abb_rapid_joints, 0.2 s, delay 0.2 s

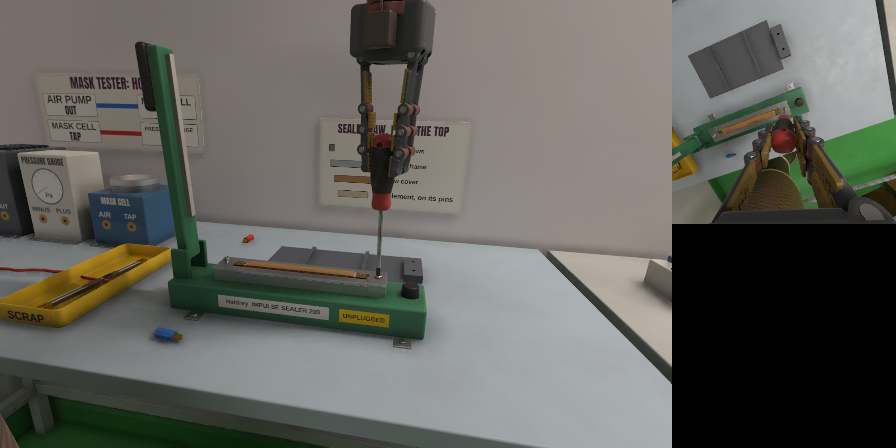R joints 44 10 27 88 1 55 167, 449 -396 245, 1 0 -100, -52 -86 -1, 31. Torso joints 268. Base. Camera -34 -313 296, 96 -4 -29, -4 -100 3
MoveAbsJ [43.8,9.9,27.1,87.5,0.7,54.8,167.0], vmax, fine, tool0;
g_MoveTo 31.1;
Set_torso [268.5];
Set_base [0.0,0.0,0.0];

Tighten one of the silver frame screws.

MoveAbsJ [43.7,9.2,26.7,87.6,0.4,55.7,163.3], vmax, fine, tool0;
g_MoveTo 0.0;
Set_base [-0.1,0.0,0.0];
